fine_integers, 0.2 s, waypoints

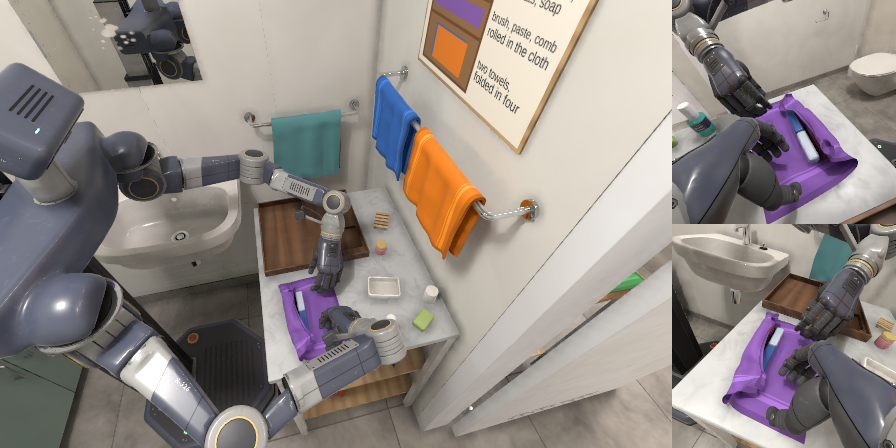R 477 -196 50, -42 0 -91, 0 100 0, 44, tips 15 17 125, 21 76 125, 4 76 125, -12 77 122, -28 78 109. L 474 -22 52, -42 0 -91, 0 100 0, 44, tips 15 -18 124, 21 -77 125, 4 -76 125, -12 -76 122, -27 -79 109. Base. Camera 429 -530 850, 15 66 -74, 97 -23 -1
47651,-19593,5027,52,-27116,-3,4427,1517,1704,12451,2102,7638,12538,419,7624,12539,-1250,7684,12186,-2758,7843,10886,47407,-2157,5249,65,-27134,-36,4392,1532,-1758,12438,2129,-7651,12494,397,-7648,12541,-1221,-7642,12152,-2712,-7889,10929,0,0,0

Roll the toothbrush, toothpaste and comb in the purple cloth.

49747,-19103,5086,48,-27638,44,4412,1517,1730,12430,2086,7681,12552,390,7610,12537,-1238,7667,12188,-2745,7856,10876,49554,-2236,5225,62,-27617,-43,4404,1552,-1663,12413,2133,-7645,12497,379,-7644,12516,-1218,-7649,12149,-2704,-7896,10926,6,14,7
